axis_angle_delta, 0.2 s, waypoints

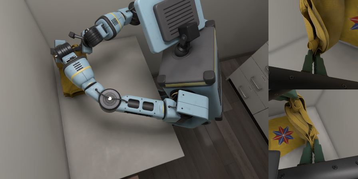R 663 -26 230, 53 -27 -81, 24 -86 44, 7. L 781 39 230, 57 -44 -69, -17 76 -62, 6. Base. Camera 297 585 1053, 2 -45 -89, -98 -20 8

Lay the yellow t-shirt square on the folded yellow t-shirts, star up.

right position: -1.6 2.9 -1.0; rotation: -0.17 -0.03 -0.99 0.8; gripper: 0.8
left position: -1.8 3.2 -1.1; rotation: 0.38 0.71 -0.59 0.7; gripper: 0.6
base: 0.0 0.0 0.0
